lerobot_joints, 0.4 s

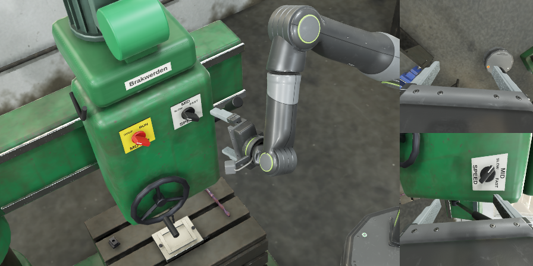R joints -41 138 107 -95 96 -116, 293 -639 1239, -55 -76 -34, -23 -26 94, 110. L joints -51 146 24 -17 103 139, 472 641 1397, 0 0 -100, 0 -100 0, 110. Torso joints 823. Camera 1162 -374 2307, -61 -23 -76, -26 96 -8
{"right_j1.pos": -40.6, "right_j2.pos": 138.4, "right_j3.pos": 107.1, "right_j4.pos": -95.4, "right_j5.pos": 96.3, "right_j6.pos": -116.3, "right_grip.pos": 100, "left_j1.pos": -51.4, "left_j2.pos": 146.3, "left_j3.pos": 23.7, "left_j4.pos": -16.9, "left_j5.pos": 103.5, "left_j6.pos": 138.6, "left_grip.pos": 100, "t1.pos": 823.3}

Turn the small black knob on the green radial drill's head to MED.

{"right_j1.pos": -43.3, "right_j2.pos": 139.4, "right_j3.pos": 105.9, "right_j4.pos": -95.1, "right_j5.pos": 95.7, "right_j6.pos": -114.7, "right_grip.pos": 100, "left_j1.pos": -51.4, "left_j2.pos": 146.3, "left_j3.pos": 23.8, "left_j4.pos": -16.9, "left_j5.pos": 103.5, "left_j6.pos": 138.6, "left_grip.pos": 100, "t1.pos": 823.2}
